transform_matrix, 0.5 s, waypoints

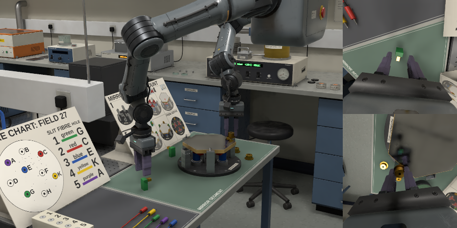R 235 -73 115, 0 0 -100, 91 41 0, 25. L 383 331 75, 0 0 -100, 89 -46 0, 44. Base. Camera -481 1535 695, 51 -82 -27, -85 -52 -2
right matrix: -0.412 0.911 -0.001 0.235 0.911 0.412 -0.004 -0.073 -0.003 -0.002 -1.000 0.115; gripper: 0.025
left matrix: 0.462 0.887 0.000 0.383 0.887 -0.462 -0.003 0.331 -0.003 0.002 -1.000 0.075; gripper: 0.044
base: 0.000 0.000 0.000

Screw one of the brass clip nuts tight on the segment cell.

right matrix: 0.685 0.728 -0.004 0.235 0.728 -0.685 -0.001 -0.072 -0.003 -0.002 -1.000 0.115; gripper: 0.001
